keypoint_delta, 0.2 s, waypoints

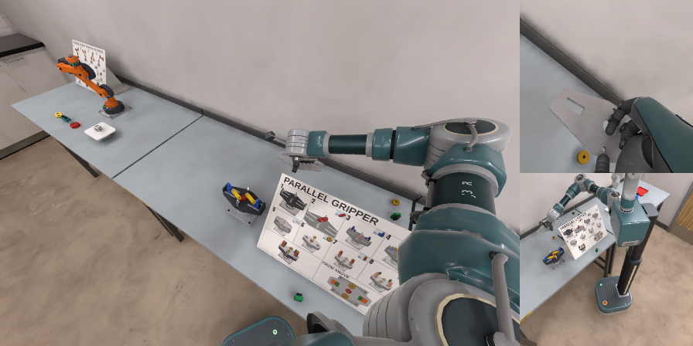R 147 558 508, -1 100 -1, 52 1 86, 15, tips 17 26 107, 20 67 108, 7 45 63, -10 43 56, -22 42 51. Base. Camera 1515, 0 76 65, 100 0 0

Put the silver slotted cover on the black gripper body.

R437500502508500512493500486t502518492i501482490m500500500r500501501l500500500 B500500500
